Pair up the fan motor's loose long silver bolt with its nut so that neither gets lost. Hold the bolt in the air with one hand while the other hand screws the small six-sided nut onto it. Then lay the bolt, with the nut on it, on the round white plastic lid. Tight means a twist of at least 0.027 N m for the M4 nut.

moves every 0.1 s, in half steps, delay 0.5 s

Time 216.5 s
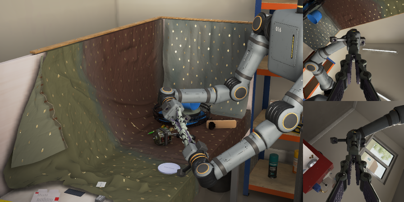C518 R526653643524525406545412488006e590637719 L528656633475475594436431465006e609626601

R503498500537536363500 L504496501463464637500
R504498501536536365500 L504496501464464638500
R503498500536538365500 L504496501464464638500
R503498500534538364500 L504498501466464636500
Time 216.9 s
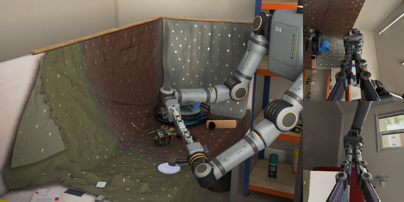C518 R526653643525525406468411468006e590637719 L528656633476475594510403477006e607625600

R503500500536536362500 L504498501464464635500
R503498500536536362500 L504496501464464635500
R503498500536536362500 L504496501463464637500
R503498500536536365500 L503496500464464638500
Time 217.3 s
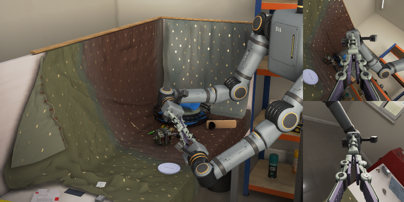C518 R526653643525525406411467468006e590637719 L529656633476475594577437503006e607625601

R502498501534536371500 L503496500465466631500
R502498501525526408500 L502496501475474595500
R502498501514514447510
R503498500506506479507
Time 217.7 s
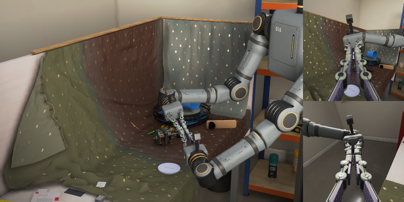C518 R526653643525524406411545488006e590637719 L529656633476476594596510527006e608626601

R503498500 L504496501
hold
hold
hold
